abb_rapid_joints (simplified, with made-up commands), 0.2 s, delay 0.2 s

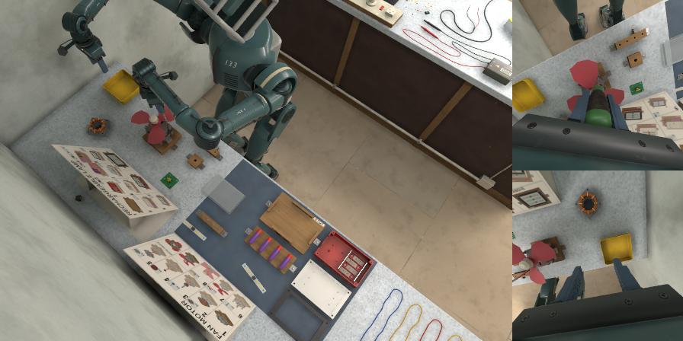R joints 131 53 -119 90 -66 95 22, 472 -323 295, 1 0 -100, 18 -98 0, 56. L joints 101 6 -81 92 101 -100 -119, 386 -51 250, 0 0 -100, 45 89 0, 29. Torso joints 367. Base. Camera 599 780 1422, -25 -31 -92, -77 64 0
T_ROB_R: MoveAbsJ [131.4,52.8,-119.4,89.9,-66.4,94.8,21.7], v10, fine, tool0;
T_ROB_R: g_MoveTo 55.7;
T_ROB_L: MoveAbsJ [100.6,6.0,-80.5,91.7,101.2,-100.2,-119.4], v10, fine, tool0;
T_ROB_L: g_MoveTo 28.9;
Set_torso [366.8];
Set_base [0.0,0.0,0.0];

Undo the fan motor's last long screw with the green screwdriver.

T_ROB_R: MoveAbsJ [131.4,52.7,-119.4,89.8,-66.4,94.8,21.6], v10, fine, tool0;
T_ROB_L: MoveAbsJ [100.5,6.1,-81.1,91.8,101.0,-99.7,-103.5], v20, fine, tool0;
T_ROB_L: g_MoveTo 1.0;
Set_base [0.0,0.1,0.0];
